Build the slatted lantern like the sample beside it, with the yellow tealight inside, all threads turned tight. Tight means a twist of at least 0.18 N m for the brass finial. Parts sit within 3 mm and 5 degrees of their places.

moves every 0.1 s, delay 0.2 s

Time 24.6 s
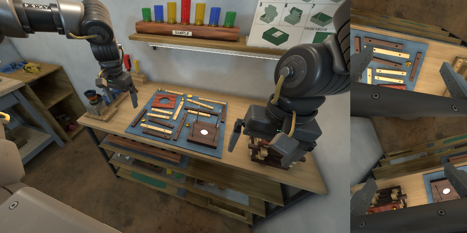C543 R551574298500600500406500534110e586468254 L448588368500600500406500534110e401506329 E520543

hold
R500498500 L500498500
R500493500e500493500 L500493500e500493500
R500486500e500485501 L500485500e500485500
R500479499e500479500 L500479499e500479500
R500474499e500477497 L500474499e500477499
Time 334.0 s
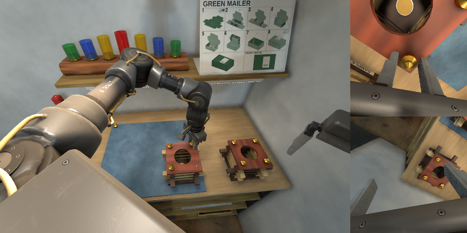C546 R581573285500600500427500568110e610476233 L522648349500600500443500582032e469554362 E532546

L500500500500557500500
L500500500500557500500e505488499
L500500500500558500500
L500500500500558500500
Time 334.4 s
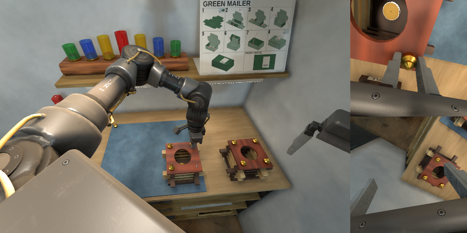C546 R581573285500600500427500568110e610476233 L522648349500600500500500600025e470551362 E532546

L500500500500558500500
L500500500500557500500e504489499
L500500500500558500500
L500500500500558500500
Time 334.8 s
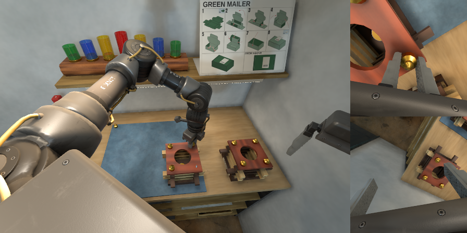C546 R581574285500600500427500568110e610476233 L522648349500600500574500567025e472547361 E532546

L500500500500557500500e505488498
L500500500500557500500
L499500500500557500500
L499500500500558500500e500498500
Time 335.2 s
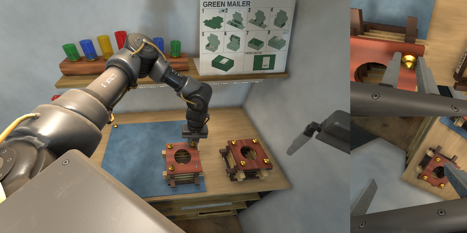C546 R581574285500600500427500568110e610476233 L523648349500600500599500489025e474543360 E532546

L499500500500557500500
L499500500500557500500e498503501
L499500500500558500500
L499500500500558500500e500501500
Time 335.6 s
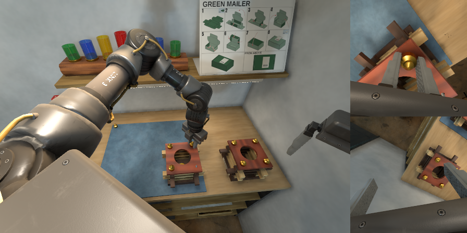C546 R581574285500600500427500568110e610476233 L522648349500600500567500426025e475541360 E532546

L499500500500558500500
L499500500500558500500e500500500
L499500500500557500500e498503501
L499500500500558500500
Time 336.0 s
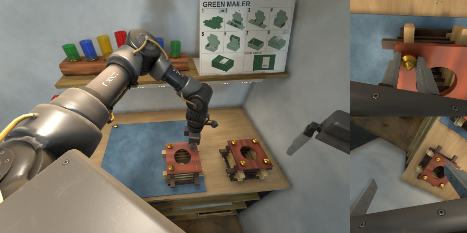C546 R581574285500600500427500568110e610476233 L522648349500600500479500402025e475541360 E532546

L499500500500557500500e500502500
L499500500500558500500
L499500500500554500500
L499500500500535500500
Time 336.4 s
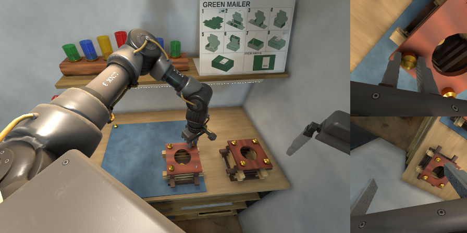C546 R581574285500600500427500568110e610476233 L522649349500600500414500450025e475541360 E532546

hold
hold
hold
L500500500500479500510
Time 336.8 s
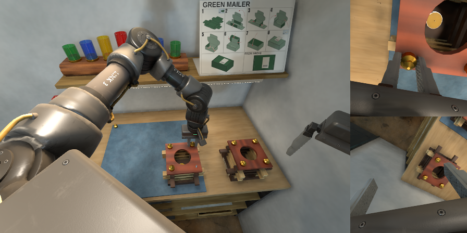C546 R581574285500600500427500568110e610477233 L522649349500600500400500499025e476540359 E532546

L500500500500457500508
L500500500500447500500
L500500500500447500500
L500500500500446500500
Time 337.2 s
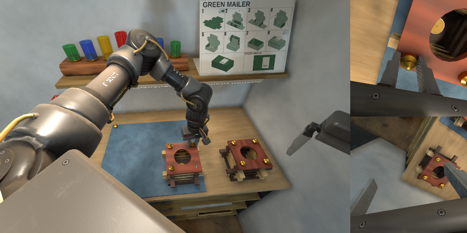C546 R581574285500600500427500568110e610476233 L522649349500600500405500469034e475542360 E532546

L500500500500446500500
L500500500500446500500
L500500500500447500500e496507501
L500500499500447500500
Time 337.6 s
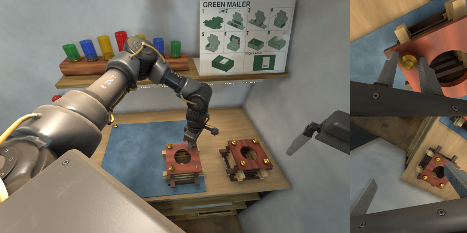C546 R581574285500600500427500568110e610477233 L522649349500600500454500411033e472546361 E532546

L500499499500447500500
L500499500500446500500
L499500500500447500500
L500500500500447500500
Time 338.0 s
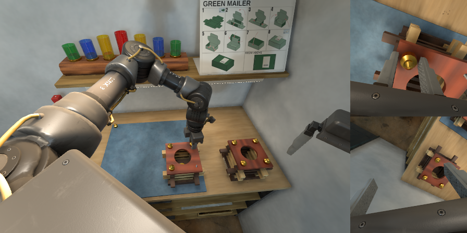C546 R581573285500600500427500568110e610476233 L523648349500600500529500404033e471549361 E532546

L500500500500447500500e500507500
L500500500500447501500
L500500500500447500500e501501500
L500501499500447500500e502497500
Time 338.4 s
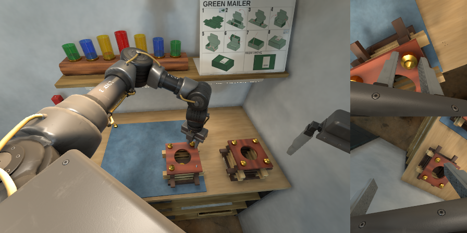C546 R581574285500600500427500568110e610476233 L522648349500600500588500452033e469554362 E532546

L500499500500446500500
L500499499500447500500e501500500
L500500500500447500500e501498500
L500500500500447500500
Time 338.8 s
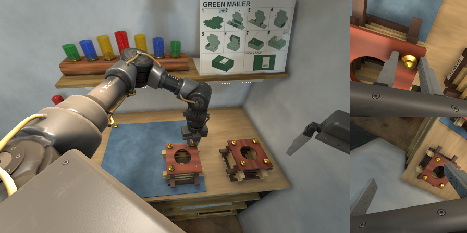C546 R581574285500600500427500568110e610476233 L522648349500600500596500527033e469554362 E532546

L500500500500446500500e499504500
L500500500500446500500e501498500
L500500500500446500500
L500500499500447500500e500502500
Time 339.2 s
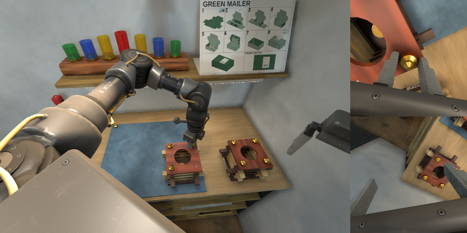C546 R581574285500600500427500568110e610476233 L522648349500600500550500587033e469555362 E532546

L500499500500447500500e500497500
L500499500499447500500e501497500
L500500500499454500483
L500500500500491500500
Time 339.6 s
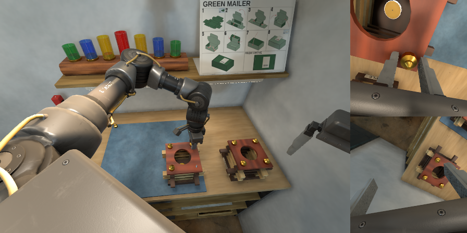C546 R581573285500600500427500568110e610476233 L523648349500600500475500597033e469554362 E532546

L499501500500532500500
L500500500500554500500e505490500
L500500500500558500500
L500500500500558500500
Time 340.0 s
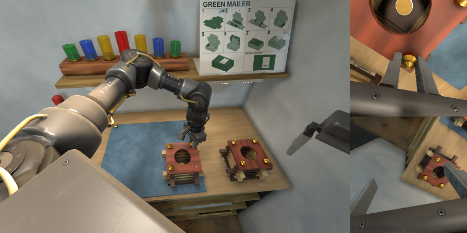C546 R581574285500600500427500568110e610476233 L523648349500600500459500591023e469554362 E532546

L500500500500558500500e505489499
L500500500500558500500
L499500500500557500500
L500500500500557500500e506489498
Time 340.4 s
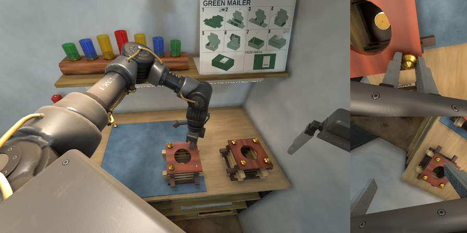C546 R581573285500600500427500568110e610476233 L523647349500600500541500591023e471549361 E532546

L500500500500558500500
L500500500500558500500
L500500500500558500500e506490498
L500500500500557500500
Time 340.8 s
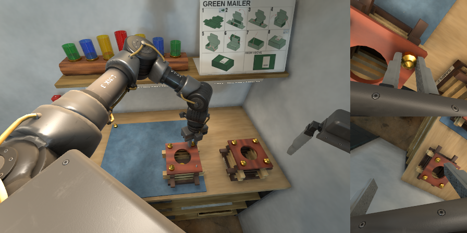C546 R581573285500600500427500568110e610476233 L523648349500600500595500531023e473545361 E532546

L500500500500557500500
L500500500500557500500e500497500
L500500500500558500500
L500500500500558500500e498501501
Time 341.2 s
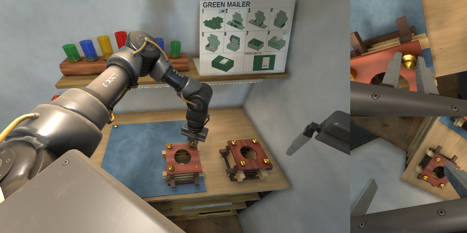C546 R581574285500600500427500568110e610477233 L523649349500600500587500450023e475542360 E532546

L500500500500558500500
L500500500500557500500
L500500500500558500500e500501500
L500500500500558500500
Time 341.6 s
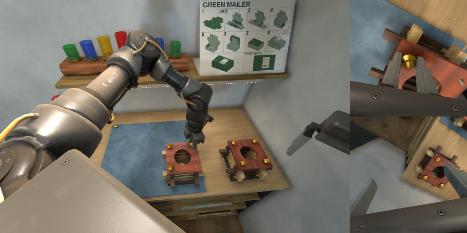C546 R581574285500600500427500568110e610477233 L523649349500600500521500402023e475542360 E532546

L500501500500558500500e498504501
L500501500500557500500
L500501500500558500500e502498499
L500501500500558500500e500500500
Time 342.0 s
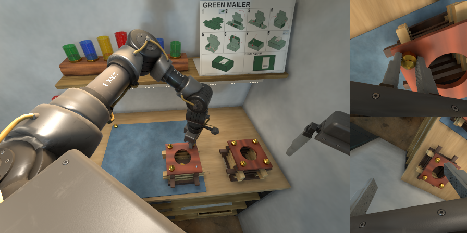C546 R581574285500600500427500568110e610477233 L523649349500600500450500413023e475542360 E532546

L500501500500553500500
L500501500500534500500
L499500500500514500500
hold
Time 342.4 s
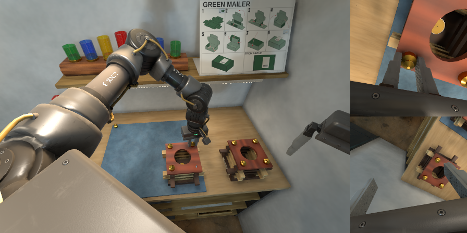C546 R581574285500600500427500568110e610476233 L523649349500600500401500487023e476540360 E532546

hold
hold
L500500500500477500510
L500501500500454500500
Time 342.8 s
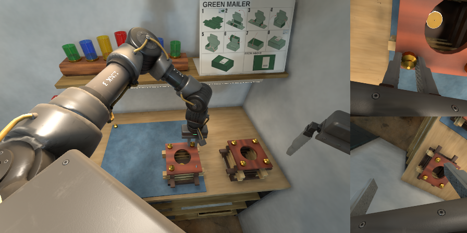C546 R581574285500600500427500568110e610476233 L522649349500600500400500499023e476540359 E532546

L500500500500444500500
L500500500500444500500
L500500500500443500500
L500500500500443500500
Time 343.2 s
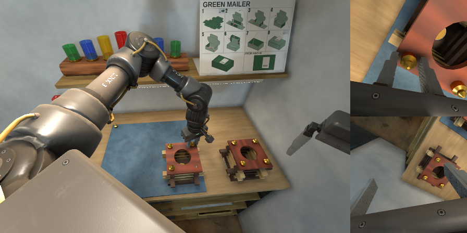C546 R581574285500600500427500568110e610476233 L522649349500600500414500450033e474543360 E532546

L500500500500444500500
L500500499500443500500
L500500499500444500500e497508501
L500500500500444500500
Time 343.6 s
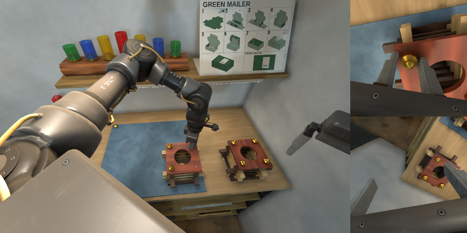C546 R581574285500600500427500568110e610476233 L522649349500600500479500402033e471548361 E532546

L500500500500443500500
L500500500500444500500
L500500500500444500500
L500500500500443500500e499507500
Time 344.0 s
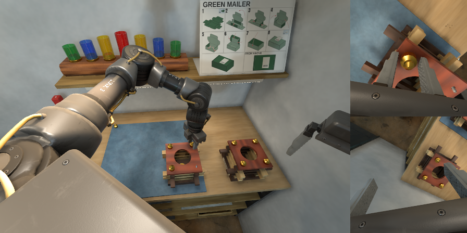C546 R581574285500600500427500568110e610476233 L522649349500600500557500418033e470552361 E532546

L500500500500443500500e501497500
L500500500500444500500
L500499499500444500500e501503500
L500500499500444500500e501498500
